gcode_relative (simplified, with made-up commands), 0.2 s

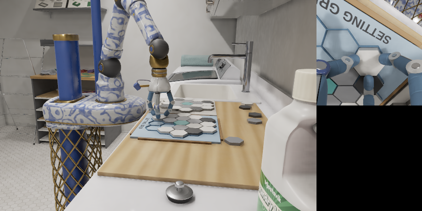R 357 -262 45, 1 0 -100, 0 100 0, 37, tips 0 -26 146, 23 12 146, -24 12 146. Base. Camera 529 -1258 328, -17 96 -24, 98 18 0

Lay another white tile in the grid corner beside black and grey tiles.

G91 G1 X0.0 Y0.0 Z0.0 A0.0 B0.0 C0.0 S49.4
M100 (thumb) 0.0 -10.1 2.0
M100 (index) 12.1 7.0 3.0
M100 (middle) -11.0 6.0 3.0
